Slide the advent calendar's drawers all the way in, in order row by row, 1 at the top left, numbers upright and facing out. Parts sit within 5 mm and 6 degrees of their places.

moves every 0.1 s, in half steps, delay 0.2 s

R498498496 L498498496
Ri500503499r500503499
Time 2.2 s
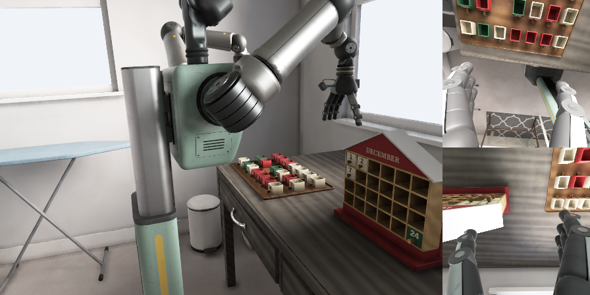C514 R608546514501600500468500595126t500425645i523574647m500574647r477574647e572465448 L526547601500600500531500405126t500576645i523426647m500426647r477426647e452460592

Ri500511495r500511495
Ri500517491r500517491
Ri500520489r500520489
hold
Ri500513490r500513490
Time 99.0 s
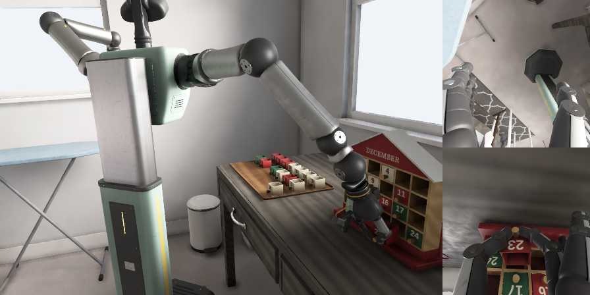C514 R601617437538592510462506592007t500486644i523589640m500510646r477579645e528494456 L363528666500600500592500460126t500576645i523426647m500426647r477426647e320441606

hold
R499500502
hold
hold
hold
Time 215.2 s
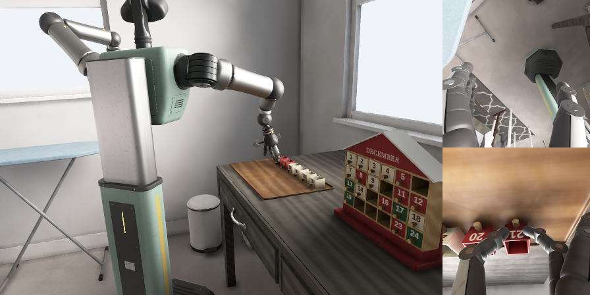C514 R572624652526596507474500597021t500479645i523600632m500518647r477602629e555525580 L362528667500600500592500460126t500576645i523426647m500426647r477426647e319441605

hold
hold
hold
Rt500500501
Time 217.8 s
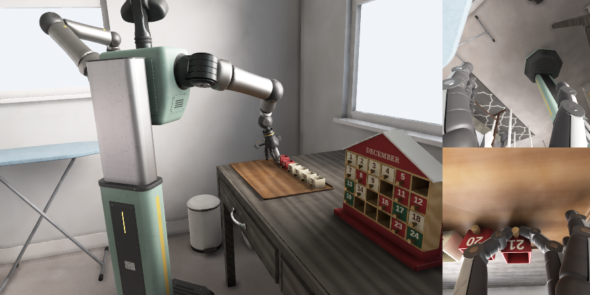C514 R573624652527596507475500597007t500486644i523581644m500510646r477583643e555525580 L362528667500600500592500460126t500576645i523426647m500426647r477426647e319441605

hold
hold
R499476497
R499452494
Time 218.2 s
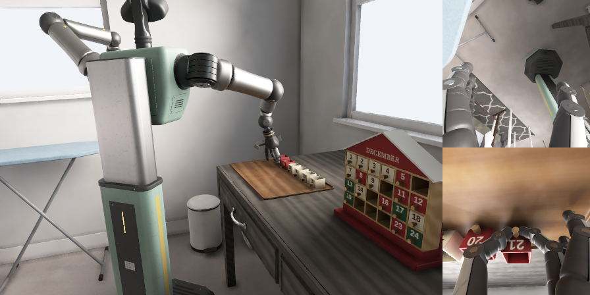C514 R573623652527596507475500597007t500486644i523578645m500510646r477579645e555525580 L362528666500600500592500460126t500576645i523426647m500426647r477426647e319441605

R500436478
R502436455e534464458
R502454426501498498500
R500478401499496497500t500512495i500500501m500482491r500499500
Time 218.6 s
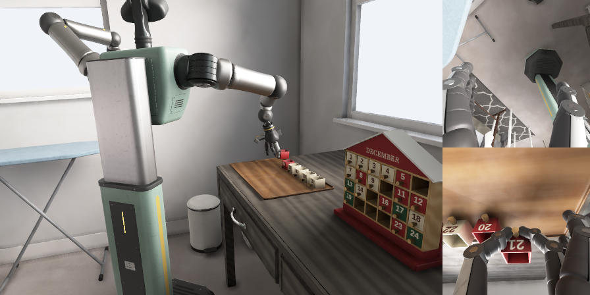C514 R573612647527596507475500597007t500486644i523578645m500510646r477579645e561519574 L362528667500600500592500460126t500576645i523426647m500426647r477426647e319441605

R500496391499498497500t500514494m500479489
R501502392499498497500t500516493m500476487
R501504392499498497500t500515494m500478489r500499501
R500504391499498497500t500509496i500498500m500486494
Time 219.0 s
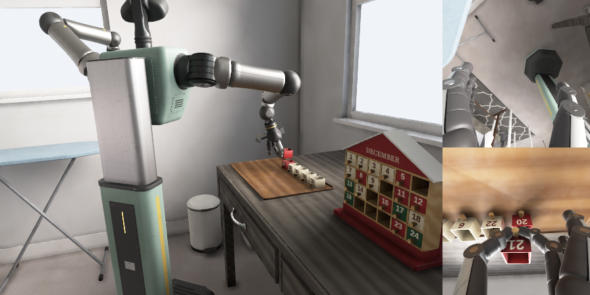C514 R573609628529595508473500596006t500486644i523578645m500510646r477578645e568516558 L362528666500600500592500460126t500576645i523426647m500426647r477426647e319441605

R499504392499498497500i500499500
R500504393501496498500
R501504392501496498500
R500506391499498497500
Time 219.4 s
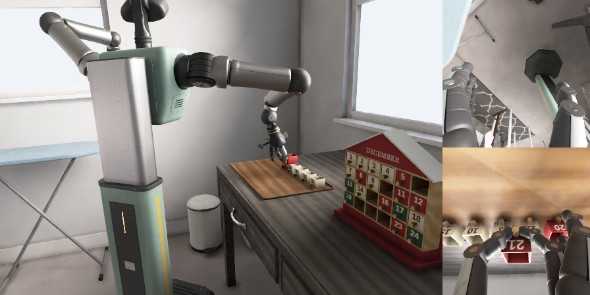C514 R574611601531595509470501596007t500486644i523577645m500510646r477577646e572513531 L362528666500600500592500460126t500576645i523426647m500426647r477426647e319441605

R500504391501498496500
R499504392
R498504390499498497500
R500504391499496497500
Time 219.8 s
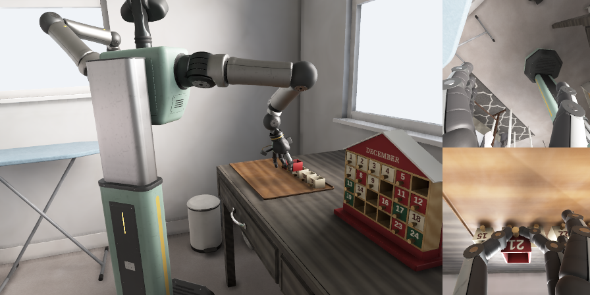C514 R574612578533594510469501595007t500486644i523577645m500510646r477577646e570507509 L363528666500600500592500460126t500576645i523426647m500426647r477426647e319441606

R500504391501496498500e461450405
R500504391501496498500e452448411
R499504392502498497500e451446423
R499504392501498496500e448448431
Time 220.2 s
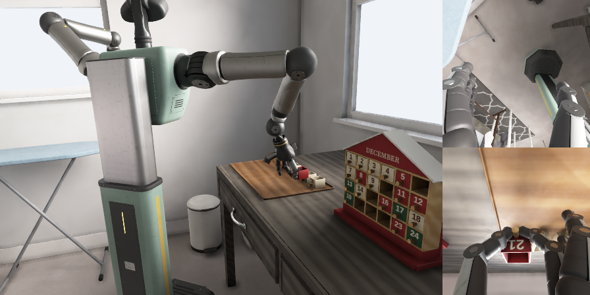C514 R574613554535593511467501594007t500486644i523577645m500510646r477577646e562496489 L363528666500600500592500460126t500576645i523426647m500426647r477426647e319441606

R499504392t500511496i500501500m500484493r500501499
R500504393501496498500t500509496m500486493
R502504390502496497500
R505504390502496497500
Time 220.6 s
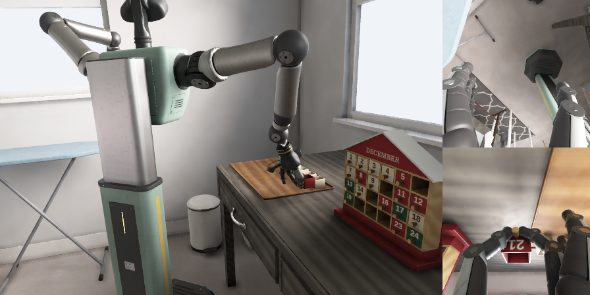C514 R574615531536592512465502594007t500486644i523578645m500510646r477577645e551485476 L362528666500600500592500460126t500576645i523426647m500426647r477426647e319441606

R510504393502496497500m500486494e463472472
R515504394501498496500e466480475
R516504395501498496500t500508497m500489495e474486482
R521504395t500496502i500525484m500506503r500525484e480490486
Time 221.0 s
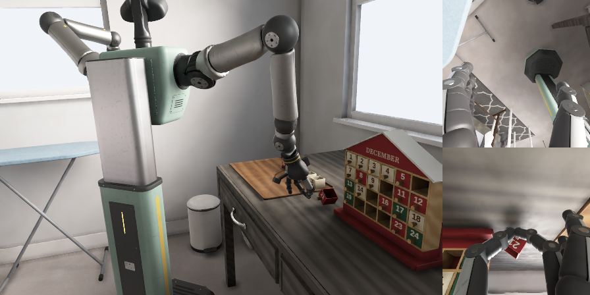C514 R577616507539591513463502593000t500490643i523578645m500503643r477578645e543478470 L362528666500600500592500460126t500576645i523426647m500426647r477426647e319441606

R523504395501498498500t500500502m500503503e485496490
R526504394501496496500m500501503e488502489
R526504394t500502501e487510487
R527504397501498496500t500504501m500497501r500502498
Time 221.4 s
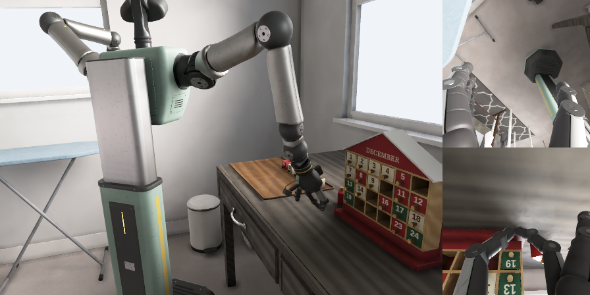C514 R582617484540590515461502592000t500489644i523600631m500507646r477600631e539477468 L362528666500600500592500460126t500576645i523426647m500426647r477426647e320441606

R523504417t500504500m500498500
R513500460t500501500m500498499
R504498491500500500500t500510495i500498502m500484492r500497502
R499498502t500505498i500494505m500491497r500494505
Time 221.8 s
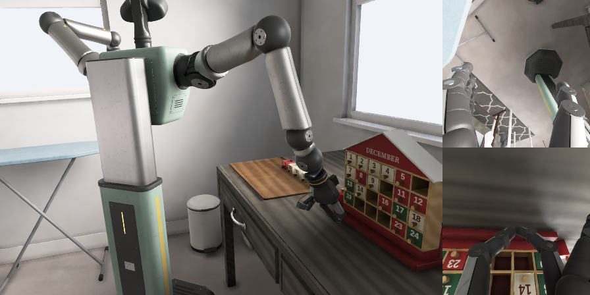C514 R587618467542589516460502592000t500491645i523602629m500506647r477602629e538480465 L363528666500600500592500460126t500576645i523426647m500426647r477426647e320441606

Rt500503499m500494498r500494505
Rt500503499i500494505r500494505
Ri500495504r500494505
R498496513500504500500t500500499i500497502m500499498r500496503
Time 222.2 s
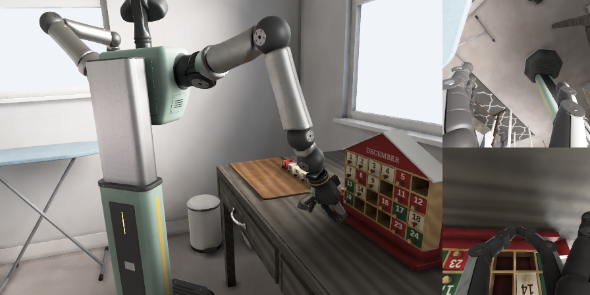C514 R587618468542589516460502592000t500491645i523597634m500505647r477596634e538480465 L362528666500600500592500460126t500576645i523426647m500426647r477426647e320441606

R497490537499512502500t500486501i500502498m500514501r500502498
R493484560499520504500t500476501i500507494m500531501r500508494
R492480579499524504500t500471500i500509493m500535500r500510492
R490476593499528504500t500475499
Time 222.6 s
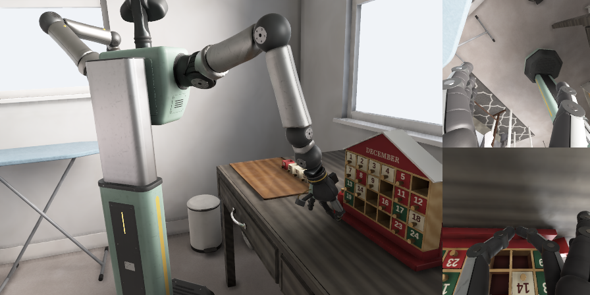C514 R586616475541590512468502595015t500482646i523596634m500515648r477596635e538477467 L363528666500600500592500460126t500576645i523426647m500426647r477426647e320441606

R491476595498530506500
R492476596498530506500m500505499
R492476596501530506500
R493476599501532506500e523514513
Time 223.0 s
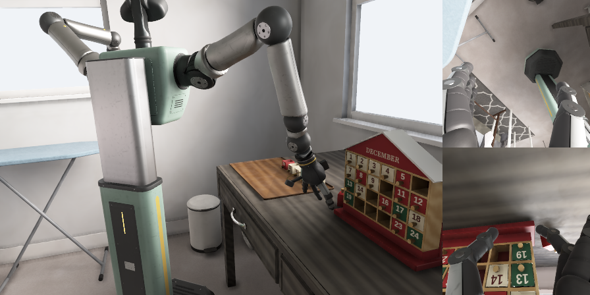C514 R584611495539592503489502599064t500459645i523603629m500541647r477602629e541473470 L362528666500600500592500460126t500576645i523426647m500426647r477426647e320441606

R491476598501532506500
R503478594501534506500
R526480586502538508500
R554486571502538508500
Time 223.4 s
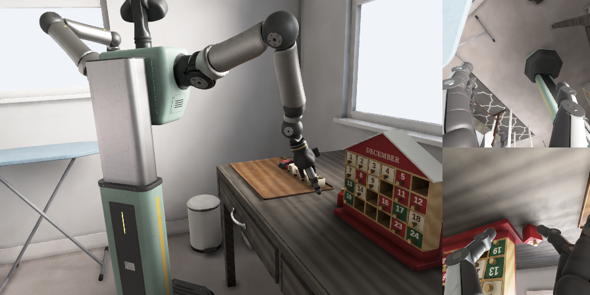C514 R583606516535593495513501599066t500457645i523603629m500541646r477603629e548478475 L362528666500600500592500460126t500576645i523426647m500426647r477426647e320441606

R577492550503536507500
R591496530503536507500
R595498517504538505500
R579502491504536505500
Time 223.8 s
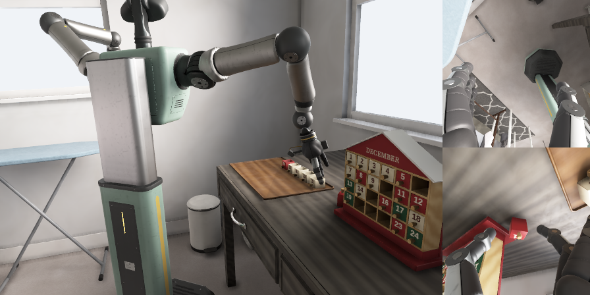C514 R599604529527595488539500592066t500457645i523603629m500541646r477603629e558488485 L363528667500600500592500460126t500576645i523426647m500426647r477426647e320441606

R553506461502532504500
R530514453502522501500
R511526469
R501526484
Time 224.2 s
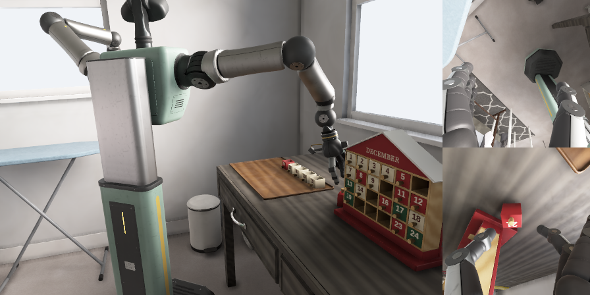C514 R612605524521597484559500581066t500457645i523603629m500541646r477603629e561491489 L363528666500600500592500460126t500576645i523426647m500426647r477426647e319441606

R499512494500500500500
hold
hold
hold
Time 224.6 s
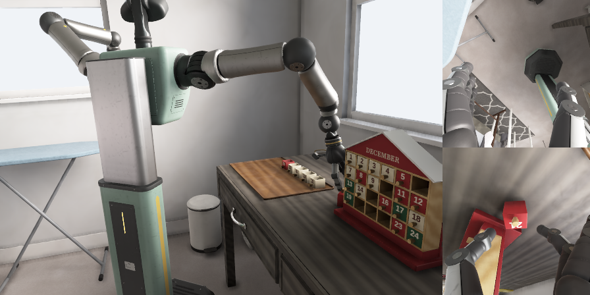C514 R613610521520597484560500580066t500457645i523603629m500541646r477603629e562492490 L363528666500600500592500460126t500576645i523426647m500426647r477426647e319441606

hold
hold
R497498501
hold
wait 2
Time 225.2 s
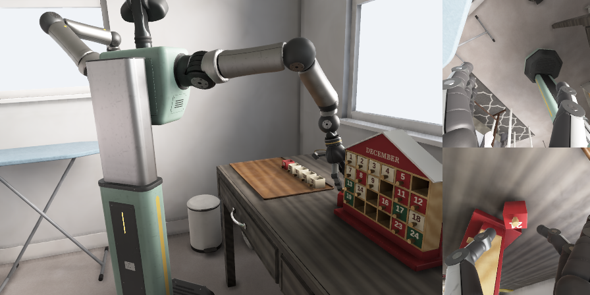C514 R613610522520597484560500580066t500457645i523603629m500541646r477603629e562492490 L363528666500600500592500460126t500576645i523426647m500426647r477426647e319441606

R498510496
R502522494501502498500
R503528492
R502530494
R501530496
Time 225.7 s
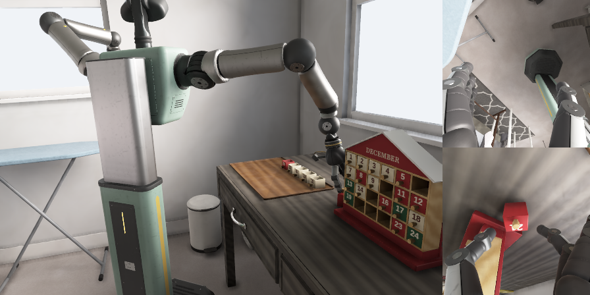C514 R613613521521597484561500579066t500457645i523603629m500541646r477603629e563494491 L363528666500600500592500460126t500576645i523426647m500426647r477426647e319441606

R499528497
R497524498
R498520499
R498512499
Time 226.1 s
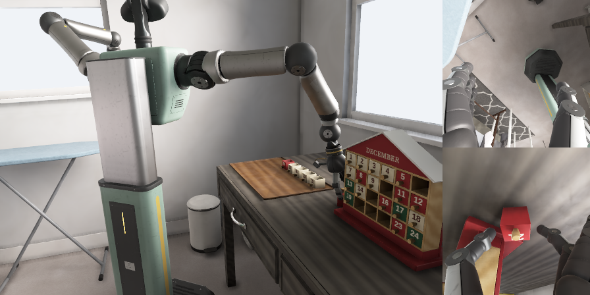C514 R614620520521597484561500579066t500457645i523603629m500541646r477603629e564496494 L363528666500600500592500460126t500576645i523426647m500426647r477426647e319441606

hold
hold
hold
Rt500503500m500496500
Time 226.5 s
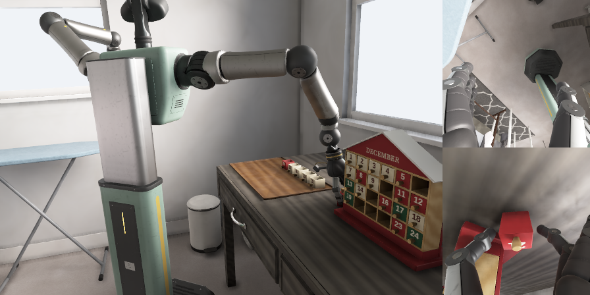C514 R614622520521597485561500579066t500457645i523603629m500541646r477603629e565497495 L363528666500600500592500460126t500576645i523426647m500426647r477426647e319441606

Rt500505500m500495500
Rm500495500
Rt500505500m500495500
Rt500505500m500495500
Rt500505500m500495500
Rt500505500m500495500
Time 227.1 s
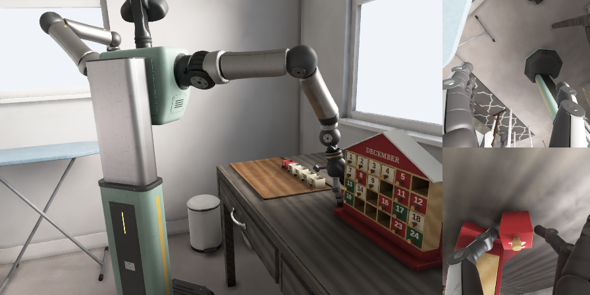C514 R614622520521597485561500579056t500462645i523603629m500535646r477603629e565497495 L363528666500600500592500460126t500576645i523426647m500426647r477426647e319441606

Rt500505500m500495500
Rt500505500m500495500
Rt500505500m500495500
Rt500501500m500499500
Rt500504499i500499501m500493498r500498502
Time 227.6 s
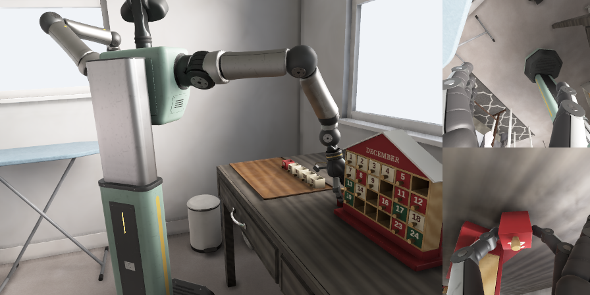C514 R614622520521597485561500579043t500468645i523603629m500529647r477603629e565497495 L363528666500600500592500460126t500576645i523426647m500426647r477426647e319441606

Rt500508498i500496504m500486496r500495504
Rt500511497i500493506m500483495r500494505
Ri500493506r500494505
Rt500512497i500494505m500483496r500494505
Ri500494505r500494505
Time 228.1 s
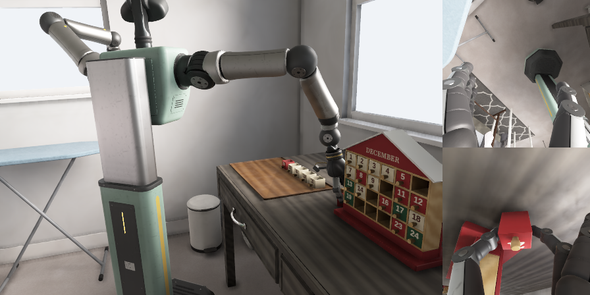C514 R614622520521597485561500579041t500469645i523599633m500528646r477598633e565497495 L363528666500600500592500460126t500576645i523426647m500426647r477426647e319441606

Ri500493505r500493505
hold
R497488501
R497472501i500497502r500497502
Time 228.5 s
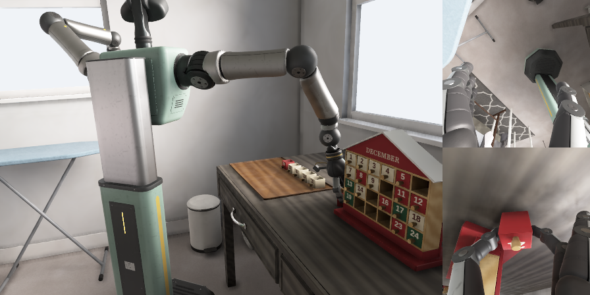C514 R614622520521597485561500579041t500469645i523591638m500528646r477591639e565497495 L363528666500600500592500460126t500576645i523426647m500426647r477426647e319441606

R498452499i500497502r500496502
R497432501e483478472
R485430519
R464446548500498500500r500496502
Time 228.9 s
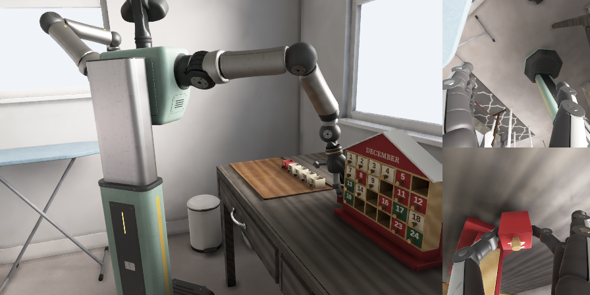C514 R613615520521597484561500579041t500469645i523588641m500528646r477586641e562493490 L363528666500600500592500460126t500576645i523426647m500426647r477426647e319441606

R448466573
R440486585500496500500r500496502
R436498587499496502500
R435500589499496502500r500497501
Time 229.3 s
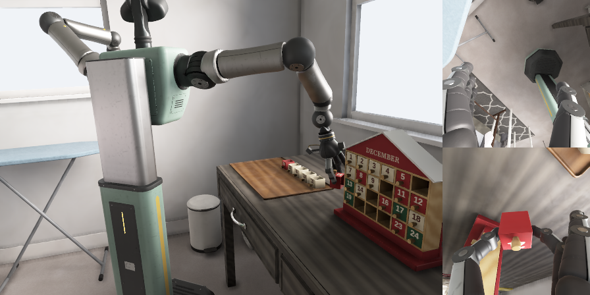C514 R607605530521597485560499580041t500469645i523587641m500528646r477583643e562492490 L362528666500600500592500460126t500576645i523426647m500426647r477426647e320441606

R435498589500496500500
R435498589500496500500r500497501
R436500587500496500500
R435500589500496500500
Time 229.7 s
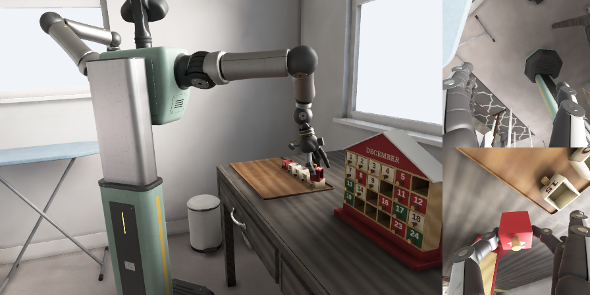C514 R591605551522597485557500582041t500469645i523587641m500528646r477579644e568501501 L363528666500600500592500460126t500576645i523426647m500426647r477426647e319441606

R440498580500496500500
R448500569e516522572
R459500557500498500500e513504569
R457496563500496500500e512492581
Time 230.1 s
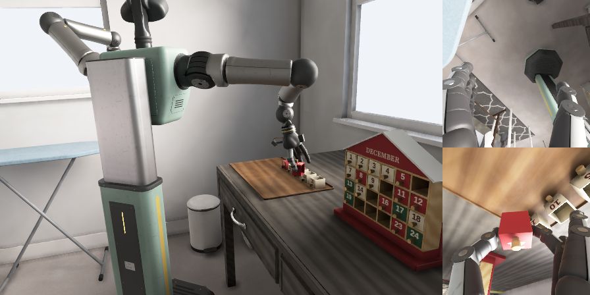C514 R578605570522597486555500584041t500469645i523587641m500528646r477578645e571509516 L363528667500600500592500460126t500576645i523426647m500426647r477426647e319441606

R446498572e510488599
R438498584500496500500e504484614
R435498589500496500500e496482619
R438504584500496500500e487476617
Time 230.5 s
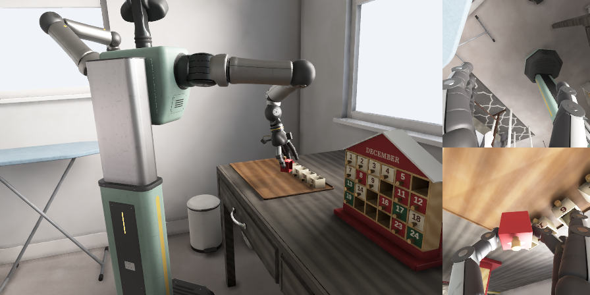C514 R567605585522597486553500585041t500469645i523587641m500528646r477578645e573506537 L363528666500600500592500460126t500576645i523426647m500426647r477426647e319441606

R444520575e479474616
R457538556502498501500e473484600
R478558529502498501500
R494560505
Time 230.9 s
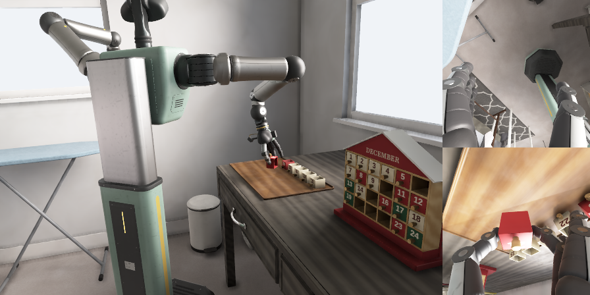C514 R554608602523596487551500586041t500469645i523587641m500528646r477578645e569501561 L362528667500600500592500460126t500576645i523426647m500426647r477426647e319441605

R499548497
R501530496e497526501
hold
R499500497500500500500
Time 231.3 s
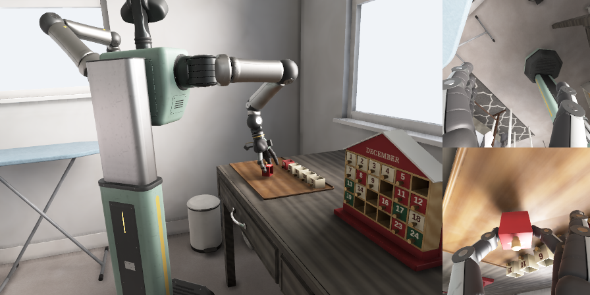C514 R553619605522597487550500586041t500469645i523587641m500528646r477578645e567506565 L362528667500600500592500460126t500576645i523426647m500426647r477426647e319441605

hold
hold
hold
hold
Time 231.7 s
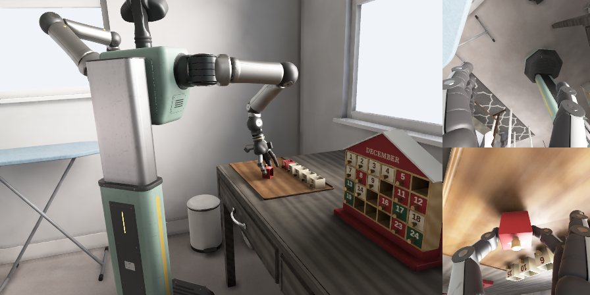C514 R553621605522597487550500587041t500469645i523587641m500528646r477578645e567508564 L362528666500600500592500460126t500576645i523426647m500426647r477426647e319441605

R501500498
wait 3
Rt500506499m500490498
Rt500501500m500499500
Rt500499500m500501500
hold
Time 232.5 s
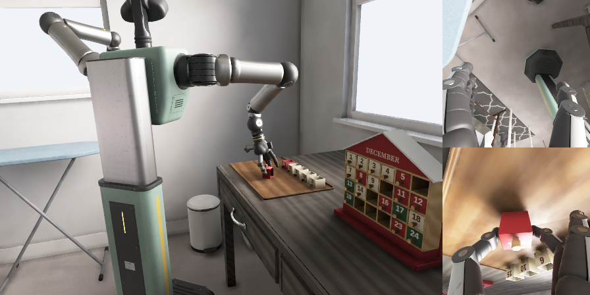C514 R553621605522597487550500587042t500469645i523587641m500528647r477578645e567508564 L362528666500600500592500460126t500576645i523426647m500426647r477426647e319441605

Rt500499500m500500499
Rt500499500m500501500
Rt500495500m500504500
Rt500490500i500508495m500509500r500512494
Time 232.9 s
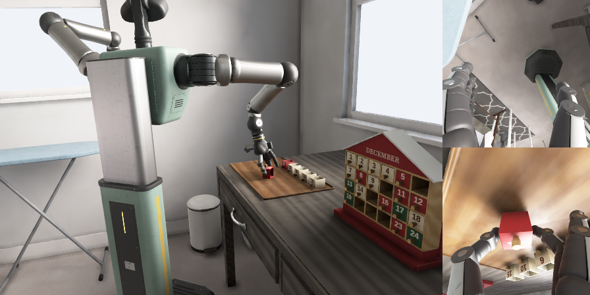C514 R553621605522597487550500587045t500468645i523587641m500530646r477578645e567508564 L362528666500600500592500460126t500576645i523426647m500426647r477426647e319441605

Rt500489500i500511492m500510500r500517491
Rt500493500i500511492r500518489
Ri500508494r500512492
Ri500506494
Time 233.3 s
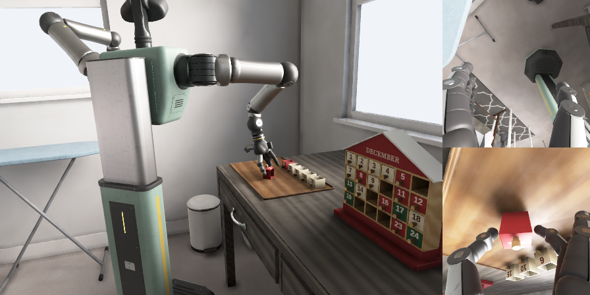C514 R553621605522597487550500587063t500459645i523596635m500539647r477594637e567508564 L362528666500600500592500460126t500576645i523426647m500426647r477426647e319441605

R501492498r500505496
R501480498i500504496
R499464497i500504496r500504497
R499448497i500504496r500504496
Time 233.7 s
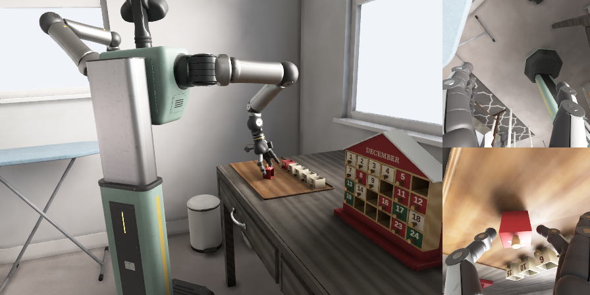C514 R553619605522597487550500587065t500458645i523598633m500541647r477599633e567507564 L362528667500600500592500460126t500576645i523426647m500426647r477426647e319441605

R498442499r500503497
R499450497r500503497e503470495
R501462498r500503498e501472503
R500482500e497484505
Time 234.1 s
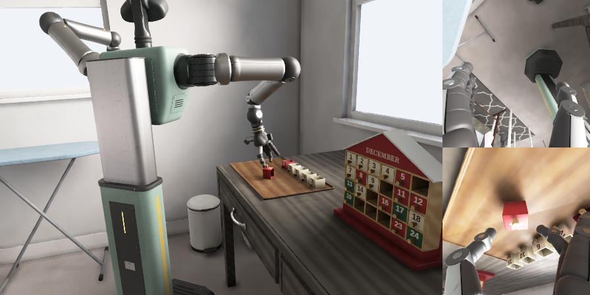C514 R553608604522597487550500587065t500458645i523598633m500541647r477599632e569501561 L362528666500600500592500460126t500576645i523426647m500426647r477426647e319441605

Ri500504496r500503497
hold
R499498497
R501498496504500505500
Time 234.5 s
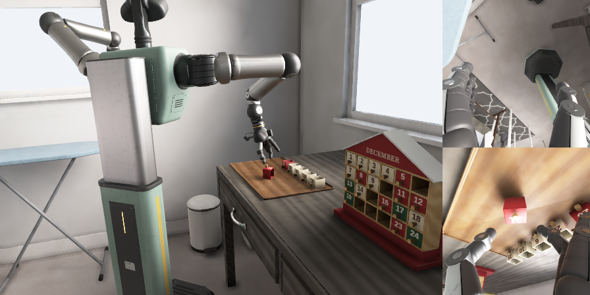C514 R553606605522597487550500587065t500458645i523598634m500541647r477602630e569499561 L362528667500600500592500460126t500576645i523426647m500426647r477426647e319441606

R503502495510500517500i500504496
R506504495515500527500
R507504493519500532500
R507504493520500531500
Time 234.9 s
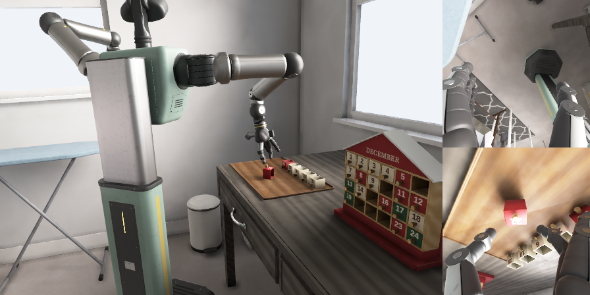C514 R553606604511599493550501587065t500458645i523597634m500541647r477603629e571500552 L362528667500600500592500460126t500576645i523426647m500426647r477426647e319441605

R507504493519500530500
R506504495519500530500i500504497
R505504496519502532500
R506506495517500531500
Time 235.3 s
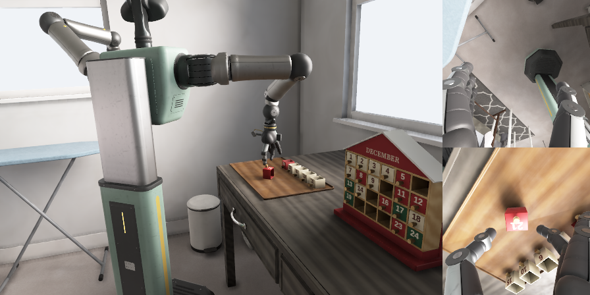C514 R554608604488599507550500587065t500458645i523597634m500541647r477603629e573502535 L362528666500600500592500460126t500576645i523426647m500426647r477426647e319441606

R507506493519500530500i500504496
R506506495519502530500
R506504495519502530500i500504497
R503506495519500530500
